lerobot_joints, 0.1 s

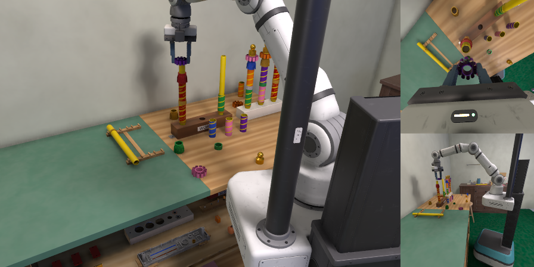R joints -27 38 67 0 75 -142, 631 295 1116, 0 0 -100, -18 -98 0, 44. Torso joints 531. Base. Camera -639 410 1547, 85 -13 -50, -14 -99 1
{"j1.pos": -27.3, "j2.pos": 37.9, "j3.pos": 66.8, "j4.pos": 0.1, "j5.pos": 75.4, "j6.pos": -142.5, "grip.pos": 40, "t1.pos": 531.3, "forward.pos": 0.0, "left.pos": 0.0, "turn_left.pos": 0.0}

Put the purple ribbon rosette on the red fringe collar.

{"j1.pos": -27.0, "j2.pos": 38.6, "j3.pos": 65.7, "j4.pos": 0.1, "j5.pos": 75.8, "j6.pos": -142.8, "grip.pos": 39, "t1.pos": 531.2, "forward.pos": 0.0, "left.pos": 0.0, "turn_left.pos": 0.0}
